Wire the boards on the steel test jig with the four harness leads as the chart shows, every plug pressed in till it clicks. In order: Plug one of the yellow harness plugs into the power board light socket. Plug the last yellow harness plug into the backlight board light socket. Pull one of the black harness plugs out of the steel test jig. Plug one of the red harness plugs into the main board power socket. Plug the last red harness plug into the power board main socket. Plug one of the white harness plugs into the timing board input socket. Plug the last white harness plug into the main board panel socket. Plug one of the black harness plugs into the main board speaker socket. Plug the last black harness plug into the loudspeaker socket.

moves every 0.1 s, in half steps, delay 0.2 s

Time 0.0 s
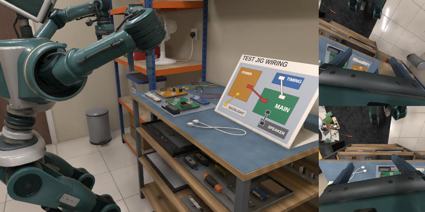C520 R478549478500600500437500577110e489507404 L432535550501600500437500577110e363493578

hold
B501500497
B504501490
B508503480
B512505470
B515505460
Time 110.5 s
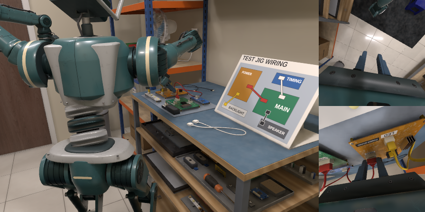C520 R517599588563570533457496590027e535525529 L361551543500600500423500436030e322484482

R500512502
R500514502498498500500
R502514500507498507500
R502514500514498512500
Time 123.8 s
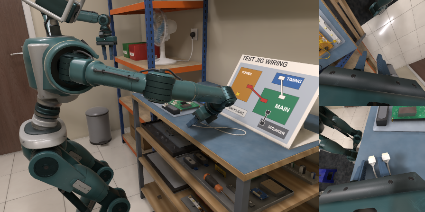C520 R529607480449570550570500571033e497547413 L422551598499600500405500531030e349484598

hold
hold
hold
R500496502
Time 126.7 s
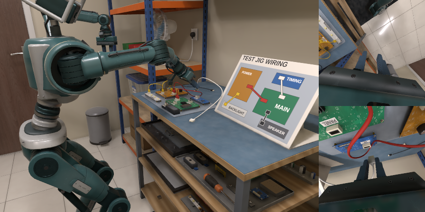C520 R549589566563571532457498590020e496530479 L422551598499600500405499531030e349484598

hold
hold
hold
hold
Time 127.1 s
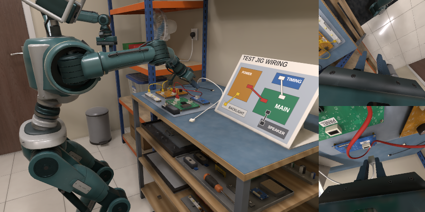C520 R549590566563571532457498590020e496530479 L422551598499600500405499531030e349484598

hold
hold
hold
hold
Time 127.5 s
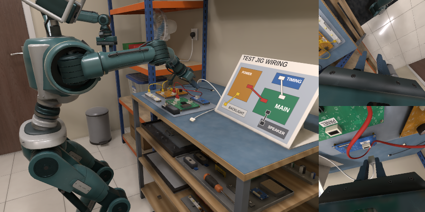C520 R549590566563571532457498590020e496530479 L422551598499600500405500531030e349484598

hold
hold
hold
hold
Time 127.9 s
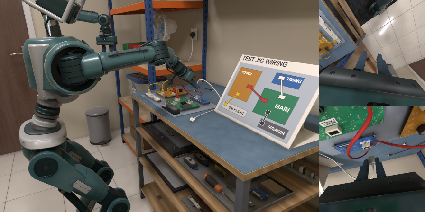C520 R549590566563571532457498590020e496530479 L422551598499600500405500531030e349484598

hold
hold
hold
hold
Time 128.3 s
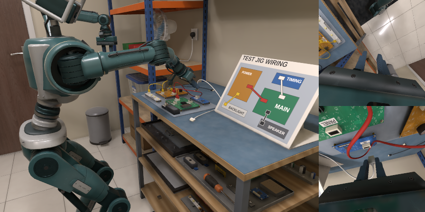C520 R549590566563571532457498590020e496530479 L422551598499600500405499531030e349484598

R502510496
R501522492500500498500
R503532490
R503534492
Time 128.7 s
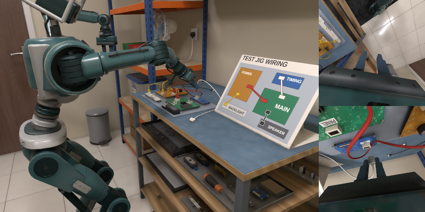C520 R549590566563571532457498590020e496531479 L422551598499600500405500531030e349484598

R502528496
R500518498
R500512498
R500510498
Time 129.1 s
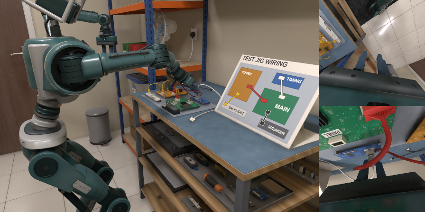C520 R549597564564570532457499590020e496534478 L422551598499600500405499531030e349484598

R500510498506500503500
R500512498511500507500
hold
R500514498496500500500
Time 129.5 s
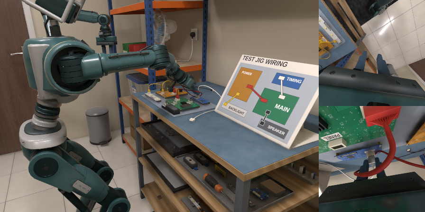C520 R549598564564569533457496590020e497535477 L422551598500600500405500531030e349484598

R498516500483500496500
R498516500477502493500
hold
R500514498498500502500
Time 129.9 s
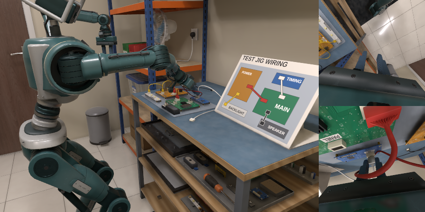C520 R549598564564569533456498590020e496535478 L422551598500600500405500531030e349484598

R500514498505498507500
R500514496507500507500
hold
R500514498500500504500
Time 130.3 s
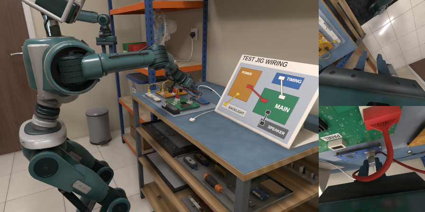C520 R549598565565569531456502590020e496535479 L422551598500600500405500531030e349484598

R500514498498500504500
hold
R500514498498500504500
R500516496507500507500
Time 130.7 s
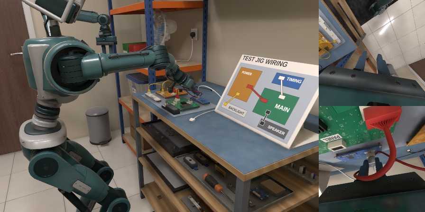C520 R549598564565569532456499590020e496535478 L422551598500600500405500531030e349484598

R500518496515500510500
hold
R500520498497500504500
R500520500488502499500
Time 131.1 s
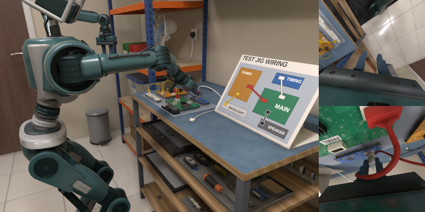C520 R549598564562568538456490589020e497535475 L422551598500600500405500531030e349484598

R498520500481502496500
R498520500477500495500
R498522500477500495500
hold
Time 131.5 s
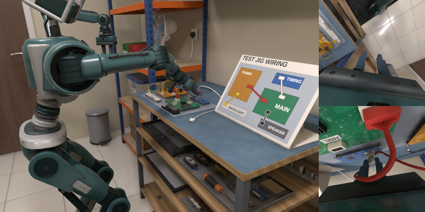C520 R549599564565569531457499590020e496535478 L422551598500600500405500531030e349484598

R500516500498500502500
R500516498507498507500
R500516498513498510500
R500516496518500512500
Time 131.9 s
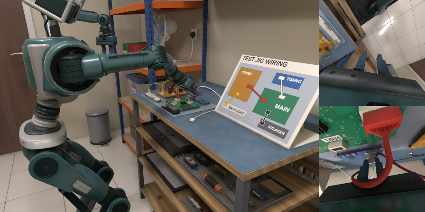C520 R549599564567569528457505590020e494535481 L422551598500600500405500531030e349484598

R502516496518500512500
hold
R500516498498502504500
R500516498490502499500
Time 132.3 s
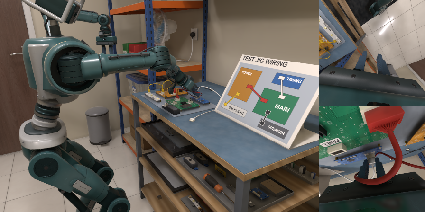C520 R549600564562569538456491589020e497536476 L422551598500600500405500531030e349484598

R500518500483500496500
R500518500477500495500
R498516500477500495500
R500516500
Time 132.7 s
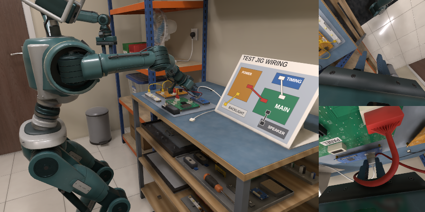C520 R549600564565569532456499590020e496536478 L422551598500600500405500531030e349484598

R500516500496500502500
R500516498507500507500
R500514498513500510500
R502514498518500512500
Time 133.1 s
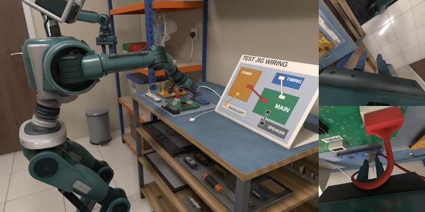C520 R549600564567569528457505590020e494536481 L422551598500600500405500531030e349484598

R502514496518500512500
R502514498507500507500
R500514498492500501500
R500516500488502497500
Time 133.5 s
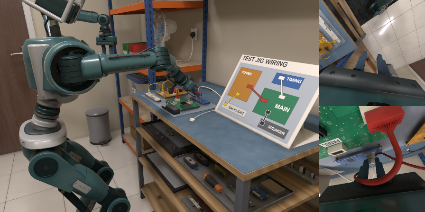C520 R549600564562569537456491590020e497536476 L422551598500600500405500531030e349484598

R500516500490502497500
R500514498494500501500
R500514498
hold
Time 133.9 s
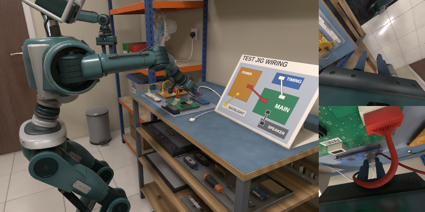C520 R549600564565569532457499590020e496536478 L422551598500600500405500531030e349484598

hold
R500510498
R500506498
R500502498
R500498500
R500496500
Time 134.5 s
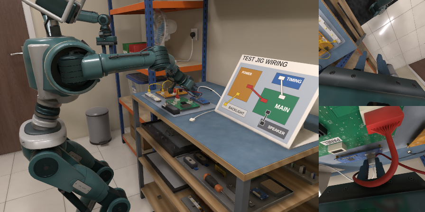C520 R549600564564570532456498590020e496536478 L422551598499600500405500531030e349484598

hold
hold
R500496498500500500504
hold
R500496500500500498510
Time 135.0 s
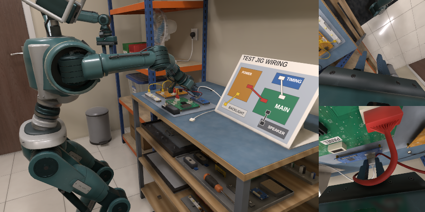C520 R549600564563570532457499590020e496535479 L422551598499600500405499531030e349484598

R500496500500500498509
R498502500
hold
R500500498500500500503
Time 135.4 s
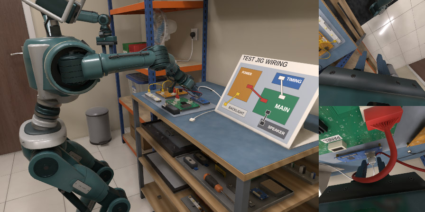C520 R549599564564570532456499590030e496535479 L422551598499600500405500531030e349484598

R498496498
R491488495
R485478494
R481462490e504464485
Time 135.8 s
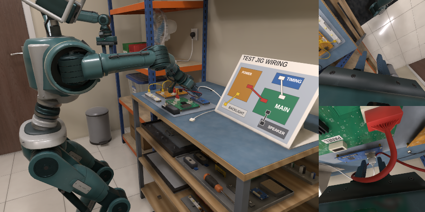C520 R549599564564570532456499590033e496535478 L422551598499600500405499531030e349484598

R476444489
R476426487
R474412485498500502500
R471412475493500509503
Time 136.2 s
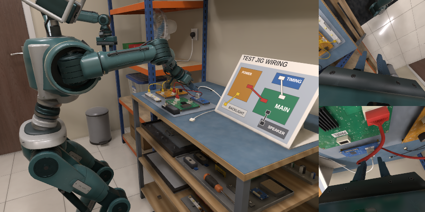C520 R545591562564570532456499590033e497528475 L422551598499600500405499531030e349485598

R461420464488500518500
R449442444481500528500
R432466424473498540500
R422490407466496550500
